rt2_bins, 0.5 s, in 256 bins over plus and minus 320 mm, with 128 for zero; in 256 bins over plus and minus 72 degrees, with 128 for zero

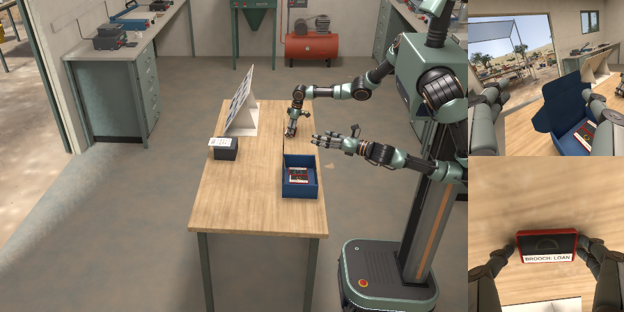R 540 -454 818, 15 -2 -99, 15 99 0, 100, tips 0 -60 145, 12 57 146, -12 58 147. L 434 146 1145, 88 -47 0, -45 -85 -28, 115, tips 0 67 145, 12 -66 146, -12 -66 146. Base. Camera 587 1487 1955, 12 -82 -56, -99 -12 -4

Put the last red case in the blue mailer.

0 128 128 128 128 128 128 80 128 130 128 128 125 128 128 126 128 128 128 128 128 128 128 20 128 128 128 128 128 128 128 128 128 128 128 128
